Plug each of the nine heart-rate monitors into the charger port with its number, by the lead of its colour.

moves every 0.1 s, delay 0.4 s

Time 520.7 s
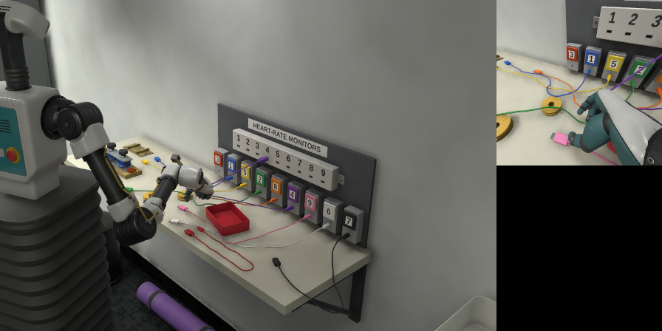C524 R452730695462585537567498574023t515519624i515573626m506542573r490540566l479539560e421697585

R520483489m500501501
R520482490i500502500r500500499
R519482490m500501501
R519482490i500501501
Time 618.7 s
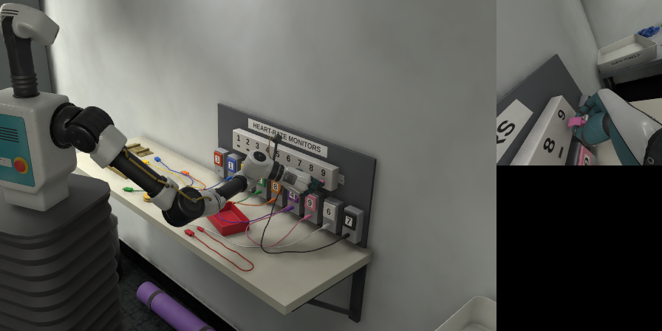C524 R560694651571545554560502420004t513534624i515561626m507545563r490543556l478542551e456683589

R506496505
R506499505
R505501505
R505503505
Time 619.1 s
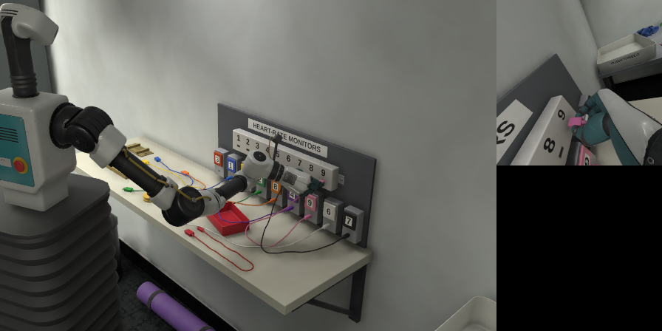C524 R560694651571545554560503420004t513534624i515561626m507545563r490543556l478542551e456683590

hold
R505500506
hold
hold
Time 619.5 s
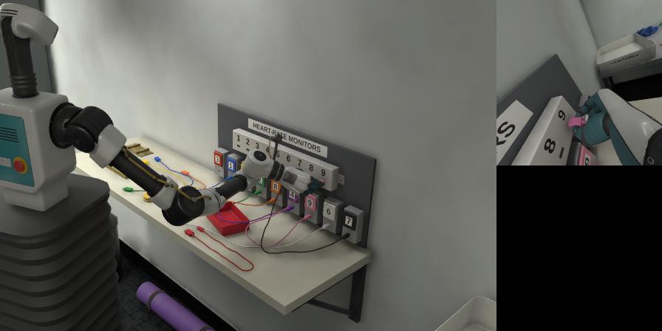C524 R561694651571545554559503420004t512534624i515561626m507545563r490543556l478542551e457683590

R504500506
R504500506500500499500
hold
hold
R503500503500496499500
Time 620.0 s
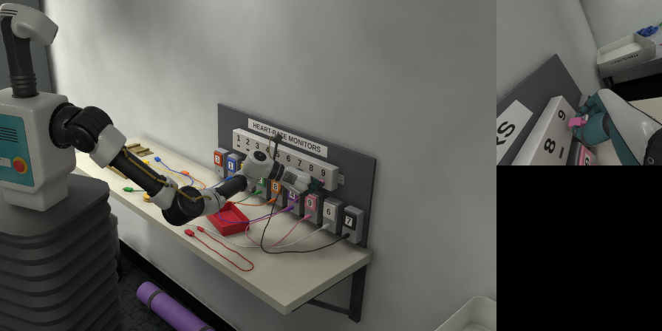C524 R561694651571545554559503420004t513534624i515561626m507545563r490543556l478542551e456683590

R501500500499493498500
R500500498498492498500
R498500498499493499500
R497499498
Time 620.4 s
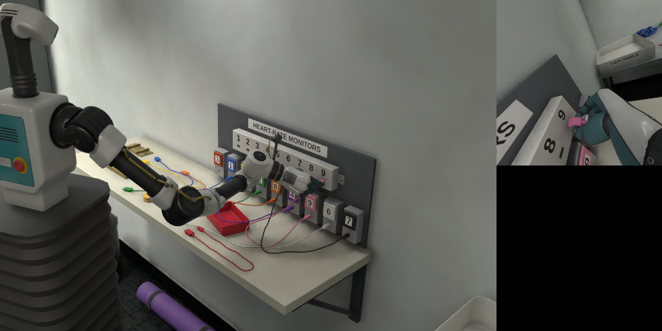C524 R560694651572545554559503419004t513534624i515561626m507545563r490543556l478542551e456683590

hold
hold
hold
R498498500t502519494i504480493
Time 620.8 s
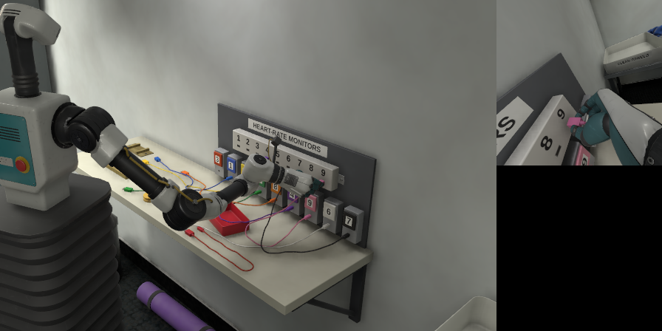C524 R560694650567544560567500425005t515533624i515560626m507545563r490543556l478542551e457682583

R499498501499500500500t500502500i500498500
R499496500498500502500t500498500i499502500
R499494500496499504500t499497499i498504499
R499493500495499505500t499492499i499508499m500500502r500499502l500499501
R498493500495500505500m500498504r500498504l501498503
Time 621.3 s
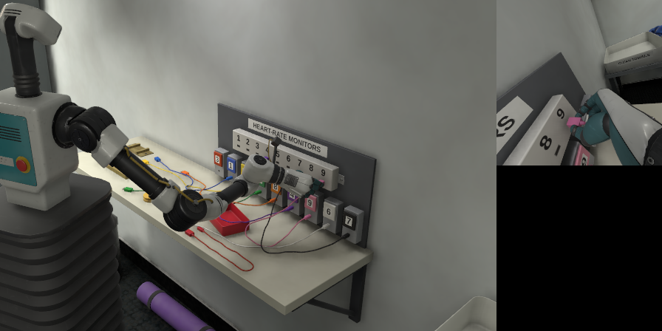C524 R560694650567544560567500426005t516533624i516561626m507545563r490543556l478542551e457682581

R497493499495500505500t500496500i500504500m500499507r500497505l501498506
R498494499495500505500m500500504r500499506l500500504
R498493499495500505500i500499500m500500505l500499502
R498493500495500506500m500500505r500500504l500500502
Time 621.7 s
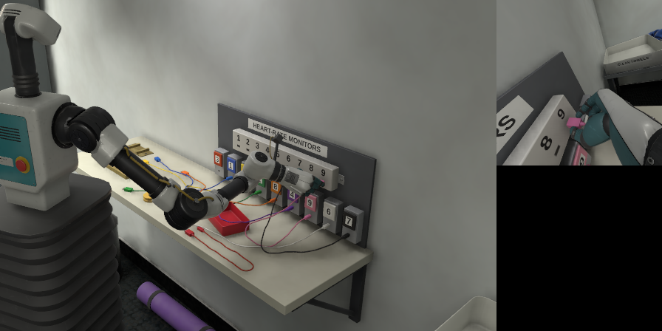C524 R560693650564550558567500426012t515528624i515565626m507545563r490543556l478542551e458681582

R498493500495500506500m500499503r500500502
R498493499495500505500m499500502r500500502
R498493498494500505500l500500501
R497491496494500506500
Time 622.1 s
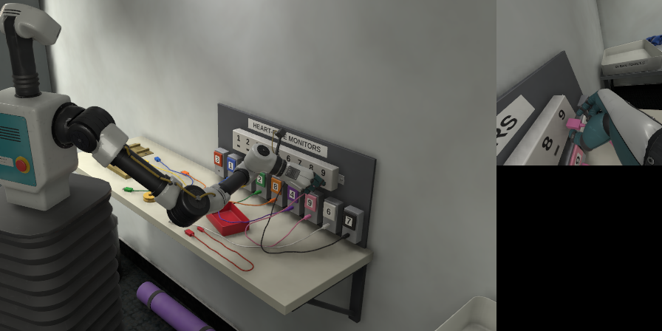C524 R560692650560558555567500426017t515524624i515570626m507544570r490541563l478540556e460679584

R494487493493500508500
R492485490492500509500l501500501
R491482489492500509500
R492482488492500508500
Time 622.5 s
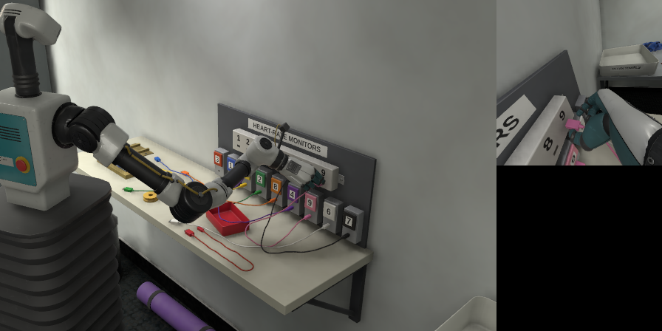C524 R559690649555566550567500426017t515524624i515569626m506543573r490541565l478540558e462677586

R492483488492500508500l500499501
R493486490494500507500
R495491494496500504500
hold
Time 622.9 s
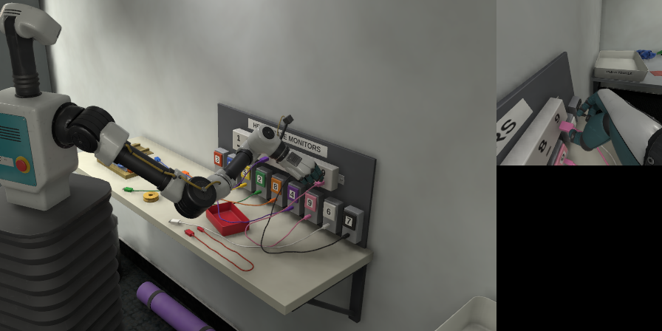C524 R556685645547577543567500426017t515524624i515569626m506543574r490541566l479540559e465673586

hold
R499498500
hold
R495496501499499500500t500499501i500501500
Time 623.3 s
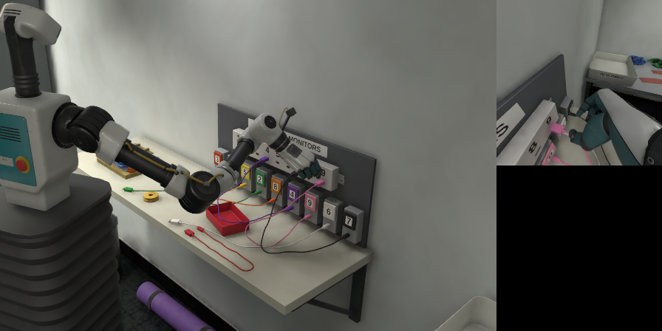C524 R554681641540584536567500426017t515524624i515569626m506543574r490541566l478539560e467669585

R487492502496496500500
R479490504493492501500
R475491506491488501500
R474493509491486502500
R473496511491484503500
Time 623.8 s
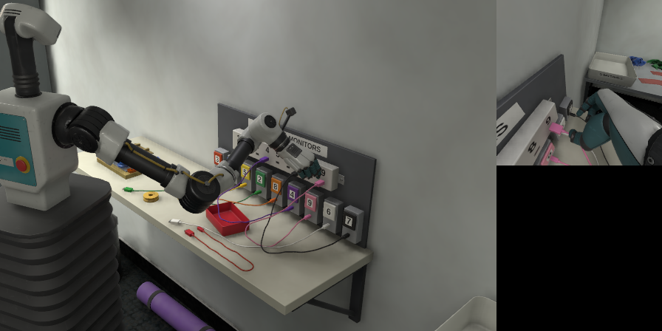C524 R554681641539585536568500426017t515524624i515569626m506543574r490541566l478539560e467669585

R473498512491483504500
R473500513492482504500
R473500514493482504500
R473501514493481503500
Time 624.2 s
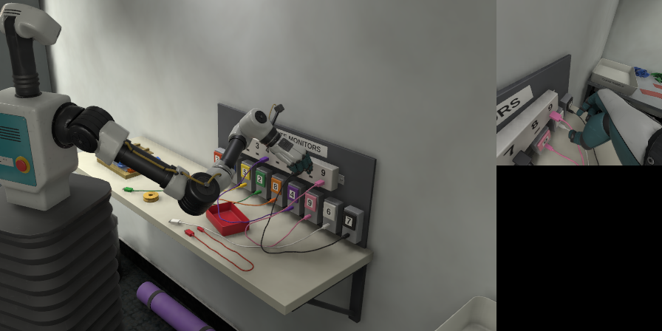C524 R545678644533589531578493437018t515523625i515570626m506543574r490541566l478539560e467669582

R474502514493481503500
R474503515494481504500
R474504516494481504500
R474505516495480503500
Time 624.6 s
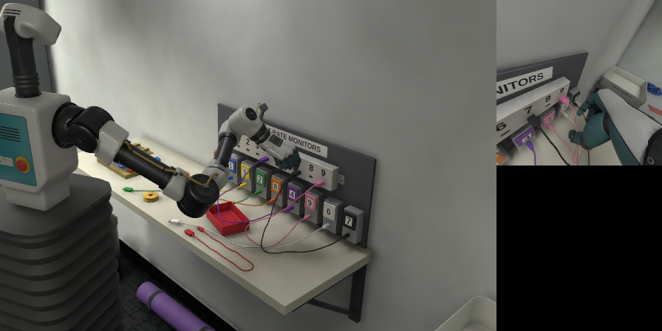C524 R534678649521594528591492458018t515523625i515570626m506543574r490541566l478539560e467669580

R473505516496480503500
R473505516496480503500
R473505516497480504500
R473506517498480504500
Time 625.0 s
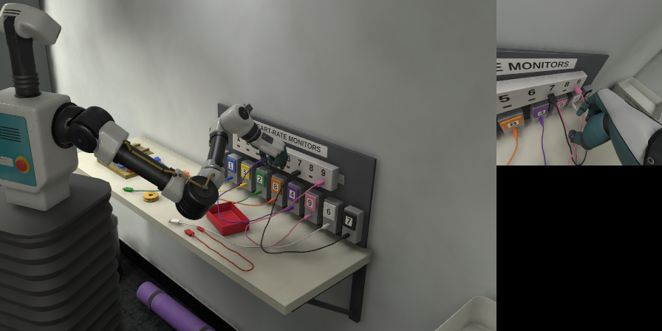C524 R524680654510597523599493484018t515523625i515570626m506543574r490541566l478539560e466671579

R473506517498481503500
R472507517499480503500
R472507518500480503500
R472508518500480503500
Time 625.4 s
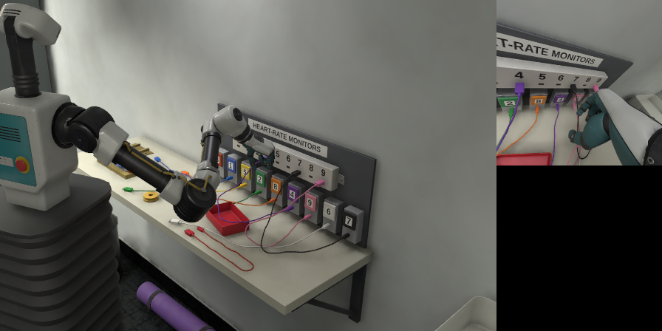C524 R513683660500598519599498512018t515523625i515570626m506543574r490541566l478539560e465672578

R471508518501480503500
R471508518502480503500
R469509518503480504500
R469510519503481504500
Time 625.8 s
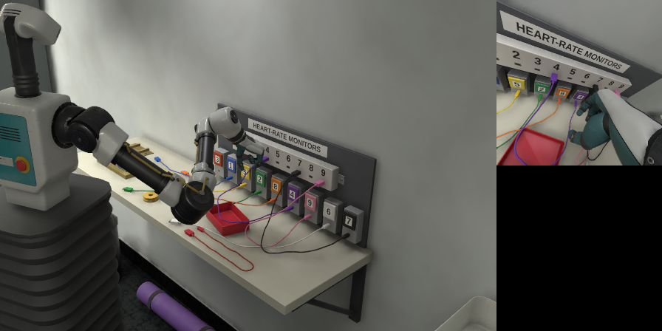C524 R502686667491598516592502539018t515523625i515570626m506543574r490541566l478539560e463675579

R468510519504481503500
R468509519505482503500
R471508517505484503500
R476506514505487503500
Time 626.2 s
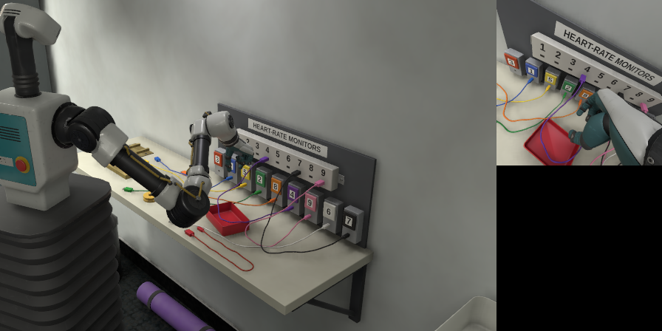C524 R490690674482597514578505563018t515523625i515570626m506543574r490541566l478539560e459680582

R484503509503492502500
R491500504502496501500
hold
hold
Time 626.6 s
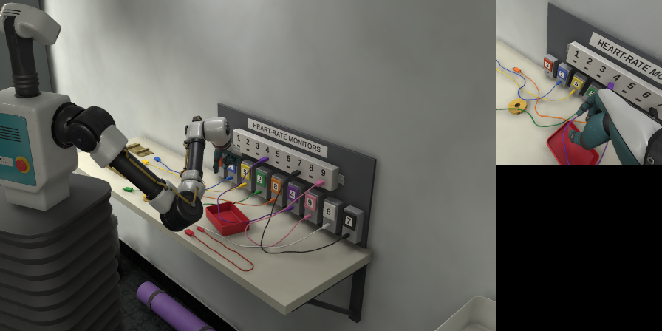C524 R478695681475596514560504580018t515523625i515570626m506543574r490541566l478539560e454685586

hold
B501502495
R499499500 B505509480
B509517462
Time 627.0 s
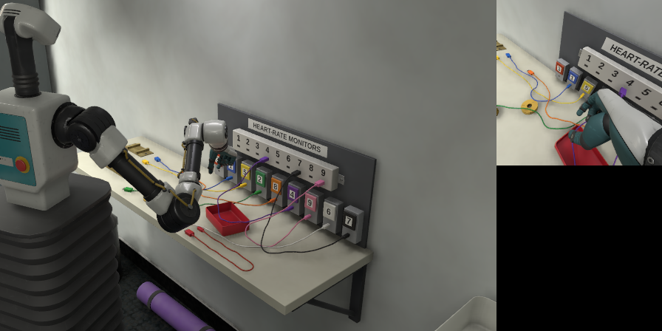C524 R474696684472595516553502585018t515523625i515570626m506543574r490541566l478539560e452687587

B512523450
B512523452
B509517464
B504508483
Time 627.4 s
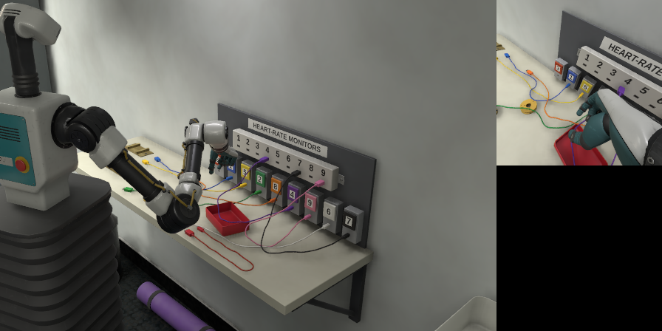C524 R475696682472595516555502584018t515523625i515570626m506543574r490541566l478539560e451687586

hold
hold
hold
hold
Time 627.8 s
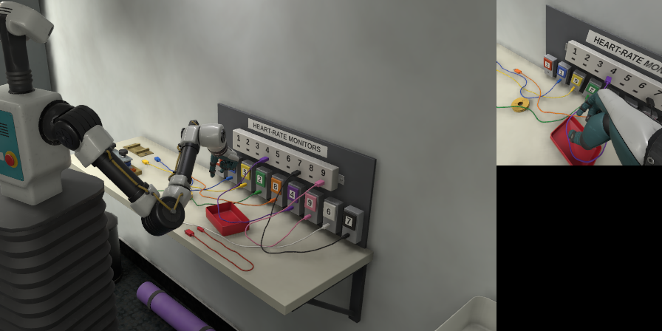C524 R477695675475595520565502576018t515523625i515570626m506543574r490541566l478539560e442687582

hold
hold
hold
hold
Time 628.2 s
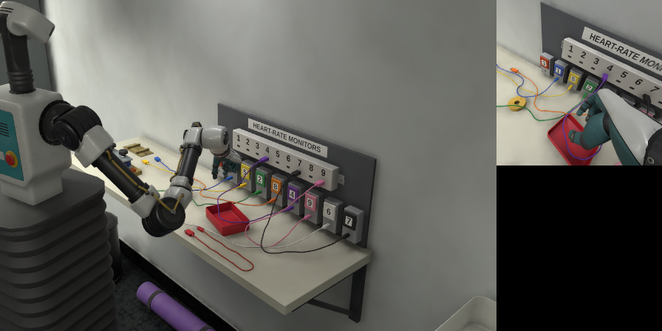C524 R479696672474594520566502575018t515523625i515570626m506543574r490541566l478539560e443686580

hold
R498497500
R494491502501497497500
R489484505503493495500
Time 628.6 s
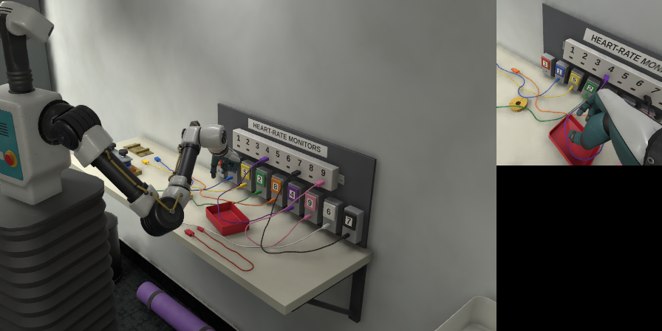C524 R478696674475595520566502576018t515523625i515570626m506543574r490541566l478539560e442687581

R483484507504488494500
R478490509504485495500
R474502510504483498500
R471512512504483500500
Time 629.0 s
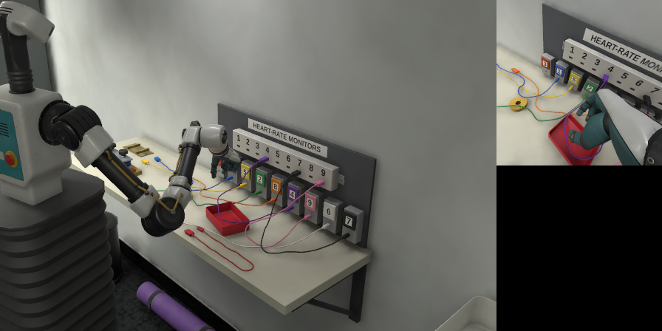C524 R478696673475595520565502576018t515523625i515570626m506543574r490541566l478539560e442687581

R471526512504485504500
R472536512504488507500
R476543511503493510500
R479546509501497511500
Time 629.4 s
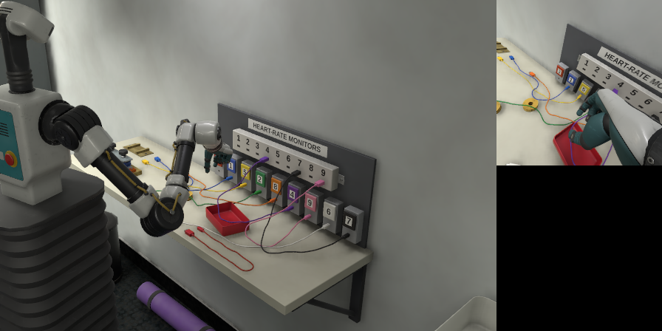C524 R470692677478595521549493587018t515523625i515570626m506543574r490541566l478539560e441688582

R483546507499500512500
R486543506498502511500
R490536504498503509500
R493526503498503506500
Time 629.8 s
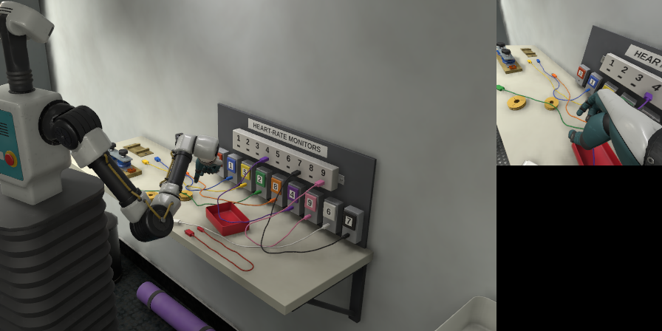C524 R459705681466592521534491594018t515523625i515570626m506543574r490541566l478539560e432694584

R496513502499502503500
R498504501
hold
hold
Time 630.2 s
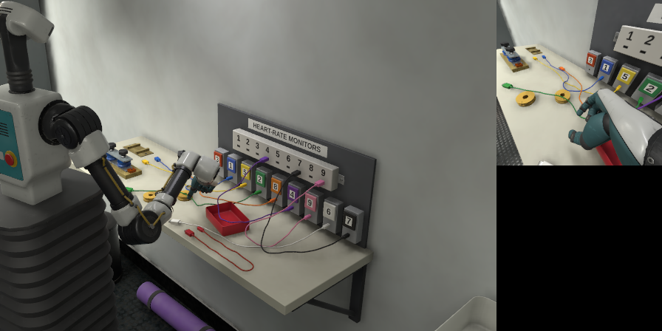C524 R453721684454586520536498593018t515523625i515570626m506543574r490541566l478539560e424699587

R492502491
R484507481
R478510473500501500500
R477510471
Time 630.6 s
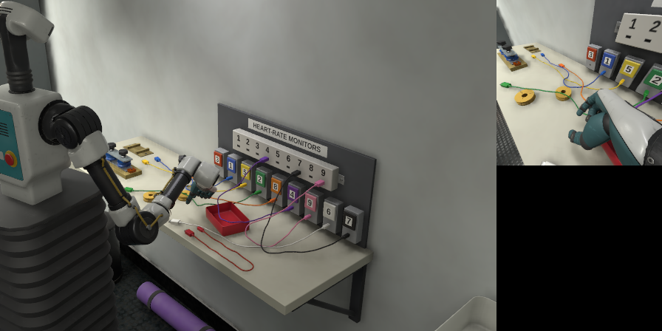C524 R452726684451585520538500593018t515523625i515570626m506543574r490541566l478539560e422700587

R477513471500501500500
R480515475
R486517484
R493517493
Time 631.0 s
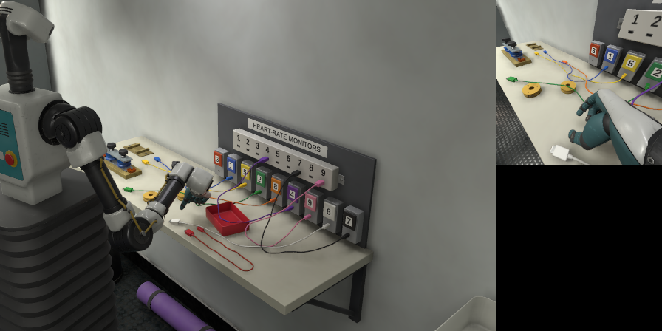C524 R446729677451585521539500592018t515523625i515570626m506543574r490541566l478539560e419701579

R497516499
R499514500
R499508501
hold
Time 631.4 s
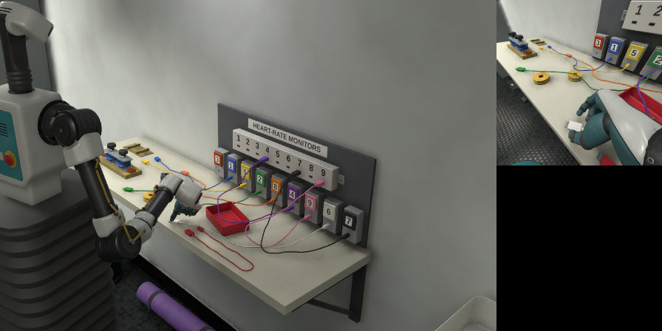C524 R440736668451585521539500592018t515523625i515570626m506543574r490541566l478539560e413700567

hold
Rt499507500i500494500
hold
Rt499507500i500494500
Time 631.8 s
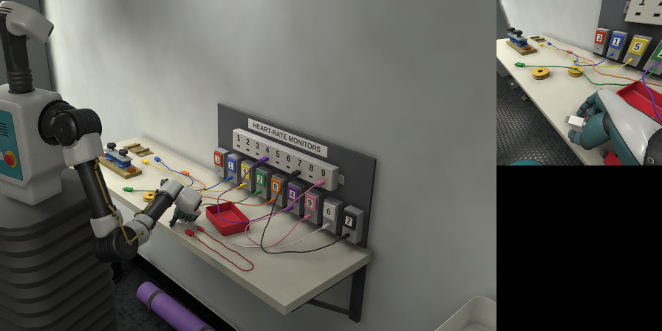C524 R439740668451585521539500592018t516523625i515570626m506543574r490541566l478539560e411701567

Rt499507499i500494500
Rt499507499i501494500
Rt499506499i501493499
Rt500507498i501492498l500500499
Rt501519493i503481492m500500498r500500498l501500498
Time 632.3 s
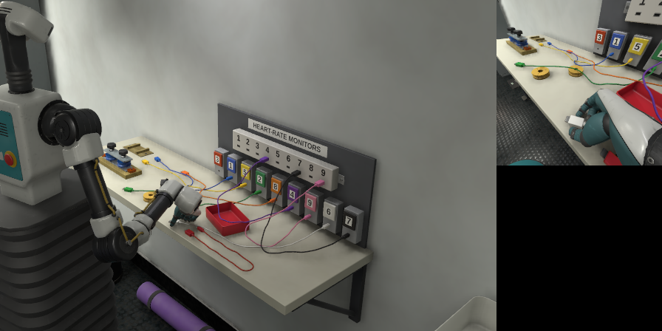C524 R439740667451585521539500592011t516528625i515565626m506543574r490541566l478539560e411701567

Rt502530487i505471486m501500497r500500497l501500497
Rr500500497
Rt501521492i503480492m500500497r500500497l501501497
Rt501515495i502486495m500500497r500500497
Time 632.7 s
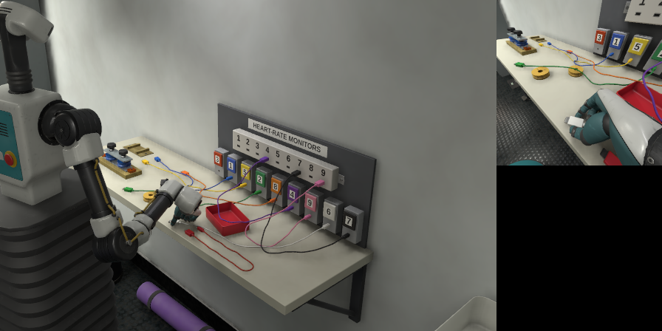C524 R439740668451585521539500592006t516531625i516562626m506543574r490541566l478539560e411701567

Rm500500497r500500497l501500498
Rm500500497r500500497l500500498
Rm500500497l500500498
Rm500500497r500501497l500500498
